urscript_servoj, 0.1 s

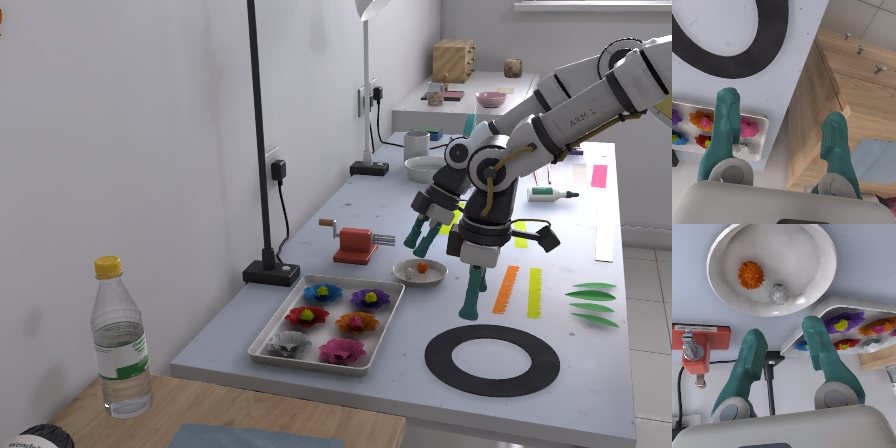R joints 28 50 26 84 5 29 -53, 616 -201 822, 41 29 -87, -57 82 0, 32. L joints -3 14 0 112 0 48 3, 456 162 913, 11 0 -99, 0 100 0, 72. Torso joints 556. Camera 340 1081 1386, 30 -88 -37, -95 -31 -3
servoj([0.4827, 0.8695, 0.4567, 1.4604, 0.0921, 0.5046, -0.9237]) # right
rq_move(141) # right
servoj([-0.0480, 0.2442, -0.0049, 1.9461, -0.0016, 0.8428, 0.0441]) # left
rq_move(0) # left
set_torso([0.556])

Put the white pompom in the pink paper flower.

servoj([0.4628, 0.9121, 0.4469, 1.4297, 0.0857, 0.4905, -0.9218]) # right
servoj([-0.0481, 0.2454, -0.0049, 1.9449, -0.0018, 0.8433, 0.0442]) # left
